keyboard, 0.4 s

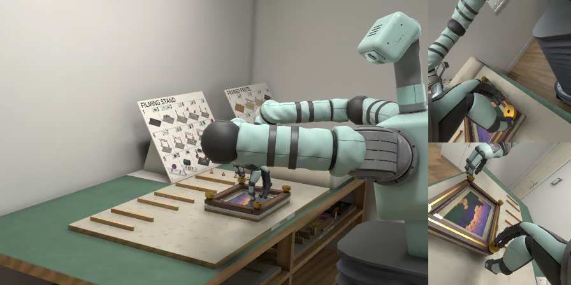R 122 476 1844, 0 100 0, -77 0 -64, 33, tips 13 16 105, 20 62 106, 6 62 106. L 137 473 1583, 0 100 0, -64 0 -76, 33, tips 13 -17 104, 20 -62 105, 6 -62 105. Base. Camera 560, 1 20 98, 100 -4 0

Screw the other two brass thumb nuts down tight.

R> f11 x1 L> a1 f16
